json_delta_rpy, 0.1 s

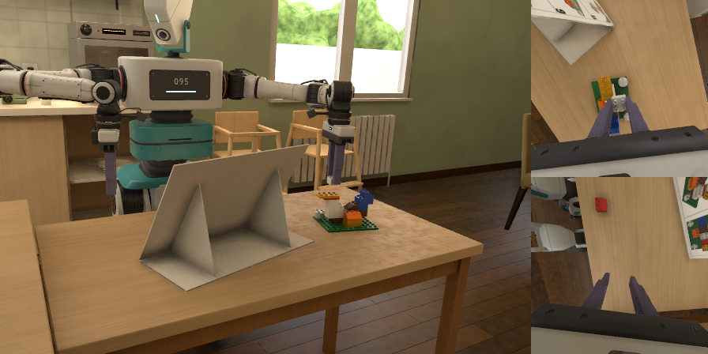R 353 -266 119, 0 0 -100, 97 -22 0, 46. L 536 349 137, 0 0 -100, -97 24 0, 30. Base. Camera 1598 -479 482, -84 47 -26, 48 88 4

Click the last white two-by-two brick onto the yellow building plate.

{"left": {"position": {"x": 7.6, "y": -5.6, "z": -1.9}, "grip": 0.00}}
